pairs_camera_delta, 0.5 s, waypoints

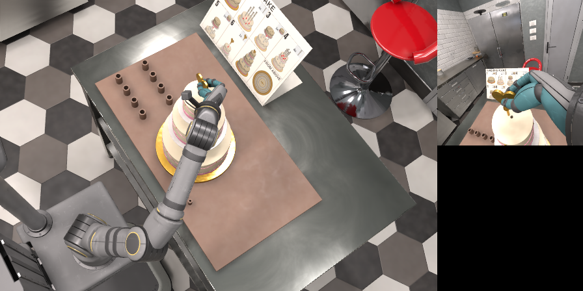R -40 -165 1280, -48 -44 75, 85 -43 29, 1, tips 12 31 104, 17 45 105, 3 46 105. Base. Camera 1570, 8 -38 -92

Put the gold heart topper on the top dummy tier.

position x=+0 y=+5 z=+5 rotation rx=+0.9 ry=+2.7 rz=-3.0 grip=-1 thumb thumb_x=+0 thumb_y=+11 thumb_z=-4 index index_x=+0 index_y=-9 index_z=-4 middle middle_x=+0 middle_y=-3 middle_z=-2 | base forward=+0 left=+0 turn_left=+0.0
